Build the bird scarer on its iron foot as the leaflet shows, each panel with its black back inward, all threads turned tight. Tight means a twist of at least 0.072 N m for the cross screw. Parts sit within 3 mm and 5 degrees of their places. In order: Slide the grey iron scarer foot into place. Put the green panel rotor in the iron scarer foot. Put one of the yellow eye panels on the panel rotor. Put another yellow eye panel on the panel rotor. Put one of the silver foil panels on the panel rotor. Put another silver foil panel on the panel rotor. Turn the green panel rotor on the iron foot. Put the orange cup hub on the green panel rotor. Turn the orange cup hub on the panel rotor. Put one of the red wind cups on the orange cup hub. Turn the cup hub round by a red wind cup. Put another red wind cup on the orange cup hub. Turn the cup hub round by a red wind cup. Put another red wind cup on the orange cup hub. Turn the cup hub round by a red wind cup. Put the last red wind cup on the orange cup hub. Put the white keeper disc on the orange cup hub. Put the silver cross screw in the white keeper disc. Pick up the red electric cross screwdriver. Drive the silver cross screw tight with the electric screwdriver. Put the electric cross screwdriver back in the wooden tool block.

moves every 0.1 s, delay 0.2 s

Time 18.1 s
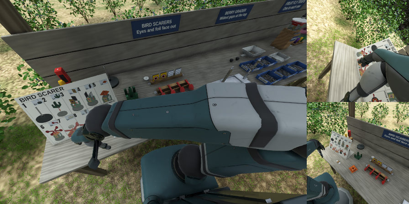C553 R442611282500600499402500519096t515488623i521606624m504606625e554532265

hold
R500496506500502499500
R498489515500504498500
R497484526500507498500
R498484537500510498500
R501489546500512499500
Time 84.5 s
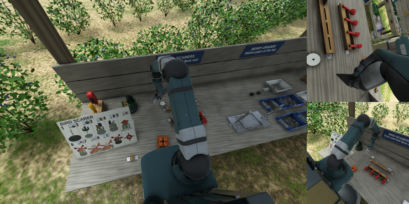C553 R504670389465593490568518429000t514532626i521545620m507546618e521569338

R445495501501488501500
R445496503502489501500
R448498505503491501500
R452500507504493502500
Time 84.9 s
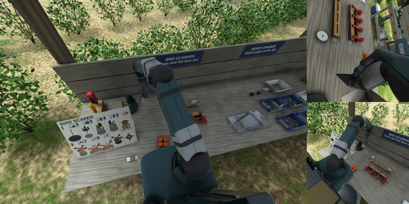C553 R480666388467593484580519443000t514532626i521545620m507546618e508574336

R463501507503494502500
R475502506502496502500
R488502504
R497501502501500501500
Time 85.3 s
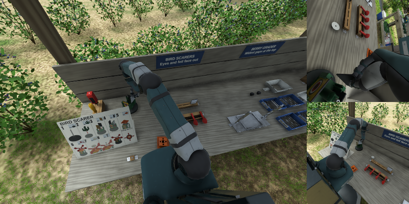C553 R461667391467593484585522453000t514532626i521545620m507546618e497583336

hold
hold
hold
hold
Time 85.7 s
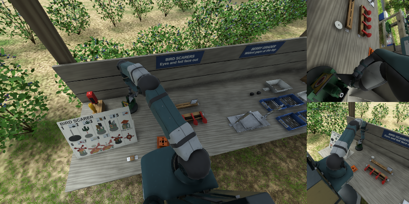C553 R458667391466593485586523454000t514532626i521545620m507546618e495586336

hold
R501499500
hold
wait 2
R500502502498500499500
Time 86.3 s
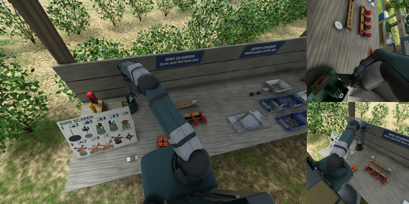C553 R459667391466593485585524454000t514532626i521545620m507546618e495585336

R500505503496499498500
R500508502
R500508500
R500506499
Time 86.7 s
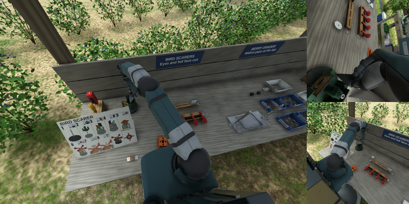C553 R459668392468593481586521454000t514532626i521545620m507546618e495590338

R500507500
R500507501
R501506500
R501503499
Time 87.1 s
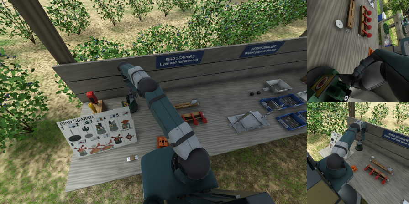C553 R459671392468593481586521454000t514532626i521545620m507546618e494592338

R500501500
hold
hold
R500507499500501499500
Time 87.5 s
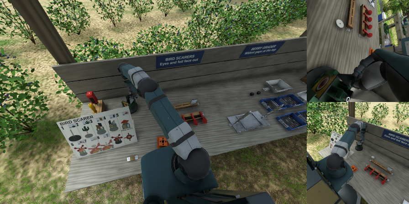C553 R459673392468593481586521454000t514532626i521545620m507546618e494593338

R499514498501503498500
R498520498501503498500
R499522498501502499500
R500519499
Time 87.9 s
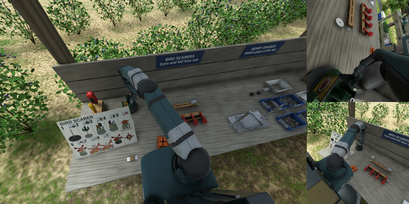C553 R458676392469594483585519452000t514532626i521545620m507546618e494594339

R501514500
R501507500
R500502500
hold
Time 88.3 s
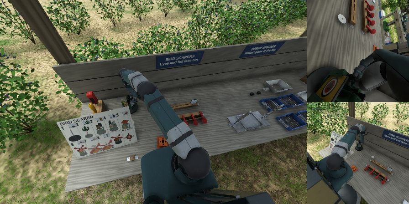C553 R458684391469594484585519451000t514532626i521545620m507546618e493598339

hold
Rt501495499i501507503m502507504
Rt503497499i500507503m501507504
Rt504497499i500507503m501507504
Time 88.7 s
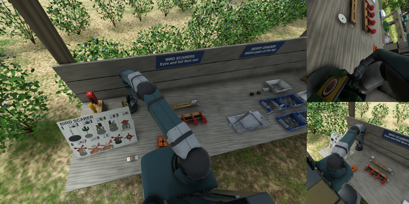C553 R458684391469594484585519451000t514531626i521545620m507546618e493599339

Rt501494499i500506502m500506503
Rt498495500i500503502
Rt498498500m499502502
Rt498502500i500501501m499501502
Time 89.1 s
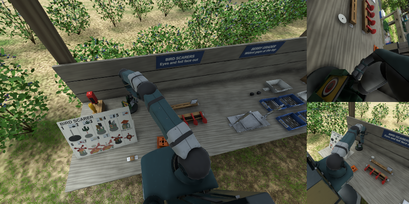C553 R458684391469594484585519451014t517526624i521554624m508555623e493599339

Ri500502501
Rm499500500
Rt500501500m499500500
Rm499500500
Rm499500500
R500498500m499500500
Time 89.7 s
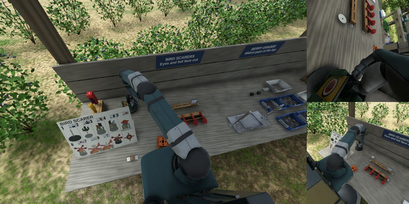C553 R458684391469594484585519451015t515527624i521557625m506557625e493599339

R500488500m499500500
R501477500m499500500
R504474499
R510477498500501500500
R521482496500503500500
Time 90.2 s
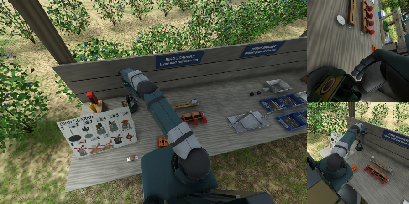C553 R458679391469594484585519451015t515527624i521557625m505557625e493596339

R534486493500504501500
R548487491500506501500
R558488491500508501500
R563490492500511501500
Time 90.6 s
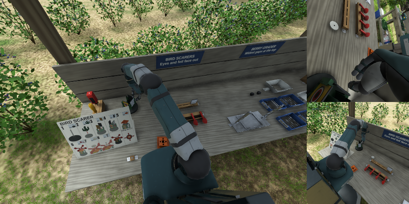C553 R467671390468594486583520448015t515527624i521557625m504557625e499582337

R564493494499512500500
R564497496499513500500
R564500498499514500500
R564502500499515499500
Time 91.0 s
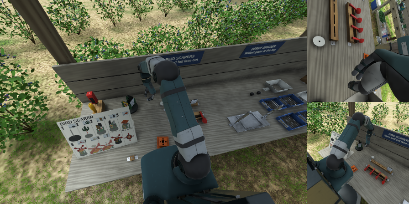C553 R493667387465593491574522436015t515527624i521557625m504557625e514567334

R563505502499516499500
R562508505499515499500
R561510506499515500500
R561511507499515500500
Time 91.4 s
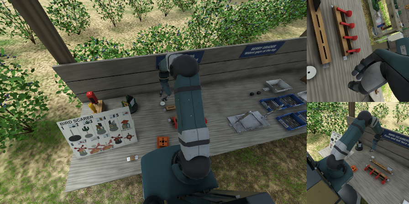C553 R522668387463593497558521421015t515527624i521557625m504557625e530563335

R560513509500515500500
R560515510500514500500
R560516511500513500500
R559517512500513500500
